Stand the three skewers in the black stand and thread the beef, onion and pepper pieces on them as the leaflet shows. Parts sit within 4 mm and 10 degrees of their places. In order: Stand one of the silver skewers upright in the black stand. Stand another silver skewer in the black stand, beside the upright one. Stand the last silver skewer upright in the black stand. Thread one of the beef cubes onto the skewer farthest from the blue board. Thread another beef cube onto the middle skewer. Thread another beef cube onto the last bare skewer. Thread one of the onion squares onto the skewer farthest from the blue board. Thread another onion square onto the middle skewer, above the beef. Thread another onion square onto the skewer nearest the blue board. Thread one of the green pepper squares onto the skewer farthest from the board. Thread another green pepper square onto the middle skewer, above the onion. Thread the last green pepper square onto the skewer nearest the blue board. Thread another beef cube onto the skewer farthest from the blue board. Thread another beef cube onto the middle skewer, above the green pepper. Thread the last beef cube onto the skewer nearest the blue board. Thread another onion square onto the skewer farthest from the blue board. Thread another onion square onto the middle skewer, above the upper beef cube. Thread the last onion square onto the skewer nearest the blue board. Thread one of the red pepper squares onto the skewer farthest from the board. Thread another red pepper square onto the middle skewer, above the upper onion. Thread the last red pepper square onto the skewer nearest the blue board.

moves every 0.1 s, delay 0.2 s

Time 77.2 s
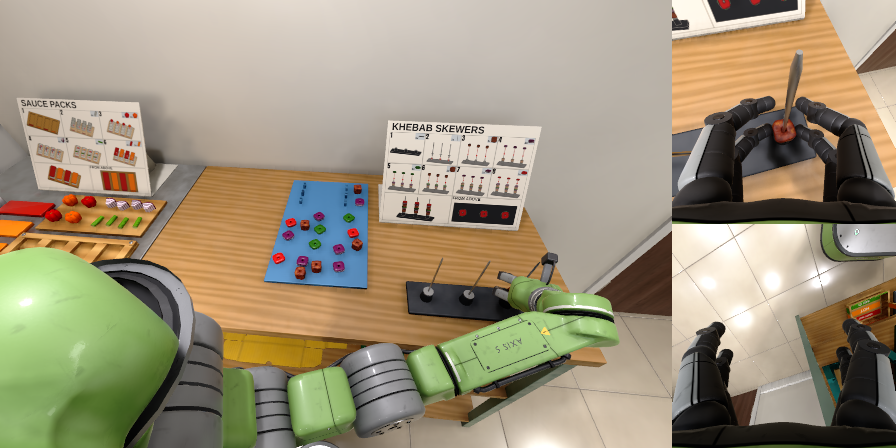C546 R634689251499600500413499549126t518426647i518574647m482574647r482426647e564643224 L603646340525571566594500465034t518526646i518476646m482476646r482525646e513612278 E529546

L498461496m500497500r500503500
L495451492
L488446492500502500500
L479448496500504500500
L465457505500509500500
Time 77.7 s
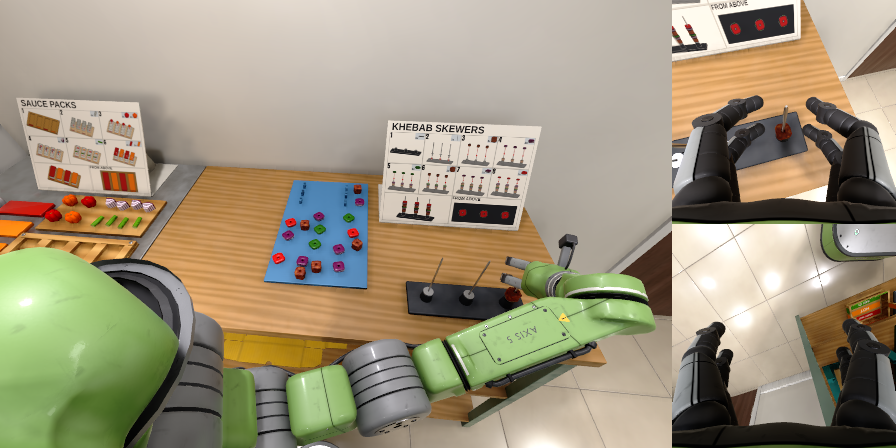C546 R634689251499600500413499549126t518426647i518574647m482574647r482426647e564643224 L601626337526570566593500463047t518532646i518469647m482469646r482532647e513606278 E529546

L453468513500514500500
L445480519499517501500
L442488523499519501500
Re501499500 L442496525500520501500e458519509
L443503525500520500500e460520509
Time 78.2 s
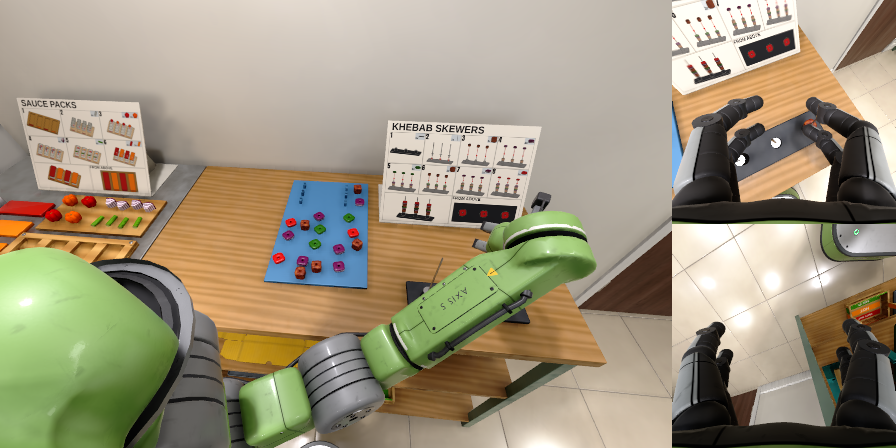C546 R635689251499600500413499549126t518426647i518574647m482574647r482426647e565643224 L578610344542571557581500441047t518532646i518469647m482468646r482532647e494610281 E529546

Re501500500 L444510526500520500500e463518508
L445515528500519500500
L447519529500518501500
L449523529500516501500
L452526528500512500500
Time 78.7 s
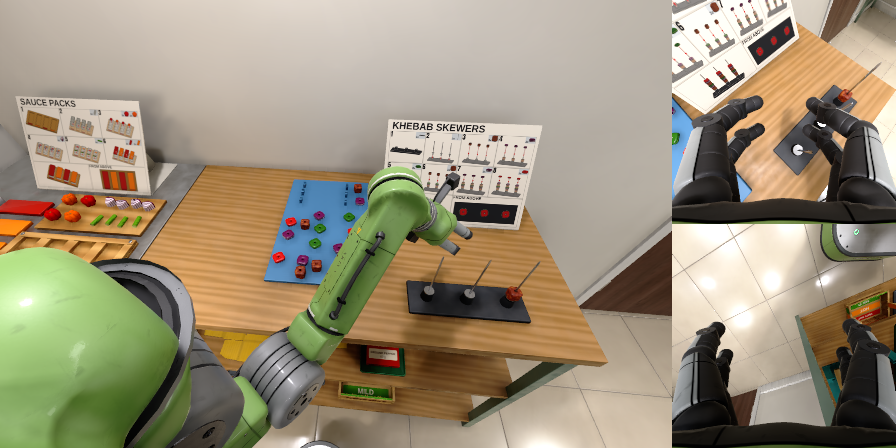C546 R635688251499600500413499549126t518426647i518574647m482574647r482426647e565642224 L551615357559570539555500416047t518532646i518469647m482468646r482532647e476618284 E529546

L455530528499507500500
L458532528500503500500
L460534528
L464537527
L468537527
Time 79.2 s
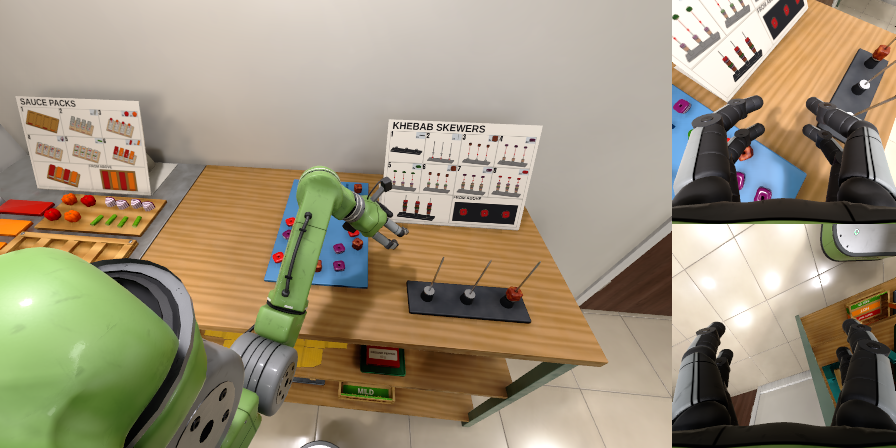C546 R635688251499600500413499549126t518426647i518574647m482574647r482426647e565642224 L528631372564570531543500410047t518532646i518469647m482468646r482532647e467622287 E529546

L474533523
L482526517
L491515508
hold
L499499499
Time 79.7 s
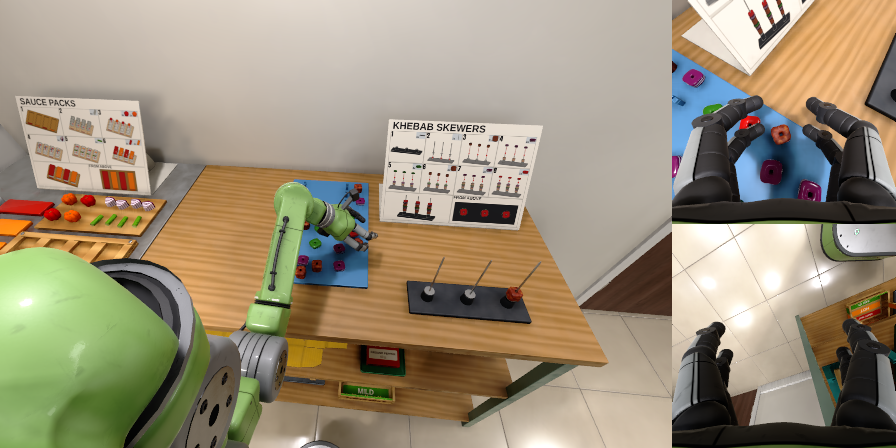C546 R635688251499600500413499549126t518426647i518574647m482574647r482426647e565642223 L517647383564570531544500410047t518532646i518469647m482468646r482532647e465626290 E529546

hold
L499501499t500498500i500503500m500502500r500497500
L500508499500503500500t500492500i500508500m500508500r500492500
L499516499500506500500t500489500i500512500m500512500r500488500
L499515499t500489500i500512500m500512500r500488500
